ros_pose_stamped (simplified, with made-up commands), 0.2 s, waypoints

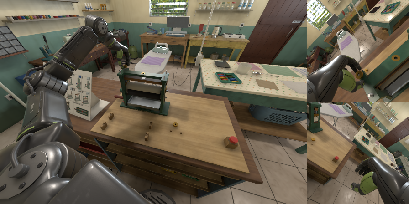R 350 -327 344, 0 0 -100, 97 26 0, 34, tips 15 22 125, 21 72 125, 4 71 125, -12 72 121, -27 74 109. L 521 490 283, 0 0 -100, -99 -11 0, 31, tips 15 -24 125, 24 -70 125, 6 -70 125, -10 -40 66, -21 -39 60. Base. Head 30 42. Camera 93 43 527, 64 37 -67, 50 -86 0
right_pose: {position: {x: 0.3502, y: -0.3273, z: 0.3439}, orientation: {x: 0.608, y: 0.794, z: -0.001, w: 0.000}}
right_gripper: {position: 0.0341}
right_thumb: {thumb_x: 0.0150, thumb_y: 0.0222, thumb_z: 0.1246}
right_index: {index_x: 0.0213, index_y: 0.0716, index_z: 0.1253}
right_middle: {middle_x: 0.0040, middle_y: 0.0711, middle_z: 0.1249}
right_ring: {ring_x: -0.0122, ring_y: 0.0720, ring_z: 0.1214}
right_little: {little_x: -0.0274, little_y: 0.0742, little_z: 0.1087}
left_pose: {position: {x: 0.5212, y: 0.4903, z: 0.2833}, orientation: {x: -0.745, y: 0.667, z: 0.003, w: 0.000}}
left_gripper: {position: 0.0311}
left_thumb: {thumb_x: 0.0152, thumb_y: -0.0238, thumb_z: 0.1248}
left_index: {index_x: 0.0242, index_y: -0.0702, index_z: 0.1254}
left_middle: {middle_x: 0.0059, middle_y: -0.0696, middle_z: 0.1251}
left_ring: {ring_x: -0.0100, ring_y: -0.0404, ring_z: 0.0657}
left_little: {little_x: -0.0211, little_y: -0.0392, little_z: 0.0596}
base: {forward: 0.0000, left: 0.0000, turn_left: 0.000}
head: {pan: 0.528, tilt: 0.733}

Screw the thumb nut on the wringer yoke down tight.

right_pose: {position: {x: 0.3514, y: -0.3282, z: 0.3432}, orientation: {x: 0.607, y: 0.794, z: -0.002, w: 0.003}}
right_gripper: {position: 0.0338}
right_thumb: {thumb_x: 0.0151, thumb_y: 0.0222, thumb_z: 0.1246}
right_middle: {middle_x: 0.0041, middle_y: 0.0712, middle_z: 0.1249}
right_little: {little_x: -0.0275, little_y: 0.0743, little_z: 0.1087}
left_pose: {position: {x: 0.5239, y: 0.4896, z: 0.2833}, orientation: {x: -0.961, y: 0.276, z: 0.001, w: -0.001}}
left_gripper: {position: 0.0203}
left_thumb: {thumb_x: 0.0153, thumb_y: -0.0308, thumb_z: 0.1248}
left_index: {index_x: 0.0242, index_y: -0.0652, index_z: 0.1254}
left_middle: {middle_x: 0.0069, middle_y: -0.0689, middle_z: 0.1253}
left_ring: {ring_x: -0.0101, ring_y: -0.0396, ring_z: 0.0657}
left_little: {little_x: -0.0216, little_y: -0.0391, little_z: 0.0598}
base: {forward: 0.0000, left: -0.0004, turn_left: 0.000}
head: {pan: 0.531, tilt: 0.733}
